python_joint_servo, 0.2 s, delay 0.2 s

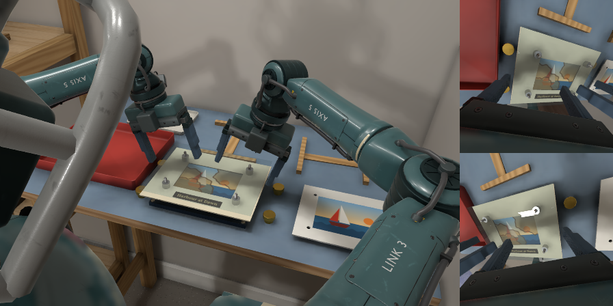R joints 94 27 -87 76 -77 82 48, 545 -78 86, 1 29 -96, 2 -96 -29, 101. L joints 86 27 -74 78 -85 89 52, 539 77 86, 0 -31 -95, 1 -95 31, 101. Torso joints 322. Base. Camera -51 -235 546, 78 25 -57, 31 -95 2
right.servo_j([1.637, 0.472, -1.521, 1.331, -1.346, 1.434, 0.843])
right.gripper.move(0.101)
left.servo_j([1.493, 0.468, -1.295, 1.362, -1.492, 1.551, 0.903])
left.gripper.move(0.101)
torso.move(0.322)
base.move(0.000, 0.000, 0.000)

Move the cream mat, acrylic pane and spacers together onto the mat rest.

right.servo_j([1.587, 0.466, -1.542, 1.352, -1.381, 1.379, 0.857])
left.servo_j([1.445, 0.455, -1.318, 1.352, -1.526, 1.498, 0.890])
